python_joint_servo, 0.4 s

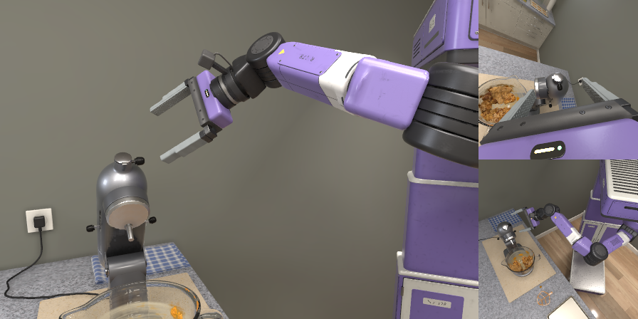R joints 37 101 76 92 122 62 69, 416 -747 553, 6 -85 -52, -48 -48 73, 110. Torso joints 615. Camera 1066 -340 629, -92 -35 -17, -35 94 0
arm.servo_j([0.638, 1.760, 1.334, 1.607, 2.131, 1.080, 1.209])
arm.gripper.move(0.110)
torso.move(0.615)

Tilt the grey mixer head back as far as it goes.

arm.servo_j([0.614, 1.776, 1.318, 1.645, 2.109, 1.101, 1.200])
